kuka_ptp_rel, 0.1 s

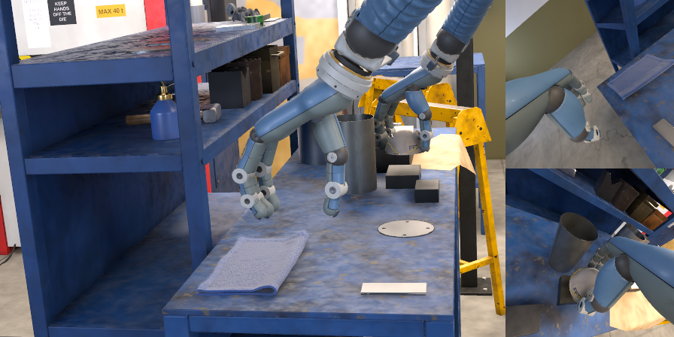R joints 131 30 -43 78 71 -28 -78, 638 -868 117, 0 0 -100, 90 -44 0, 99, tips 27 10 198, 37 134 199, 7 137 199, -22 130 194. L joints 135 21 40 102 88 38 -108, 745 110 225, 0 0 -100, -99 13 0, 80, tips 26 -22 198, 37 -128 200, 7 -128 200, -22 -129 194. Torso joints 327. Camera 479 1440 600, 24 -94 -22, -97 -23 -8

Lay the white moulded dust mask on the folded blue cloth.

R: PTP_REL {A1 3.19, A2 -0.06, A3 0.83, A4 4.25, A5 1.16, A6 2.58, A7 -3.64}
R: GRIP(84.1)
L: GRIP(80.2)
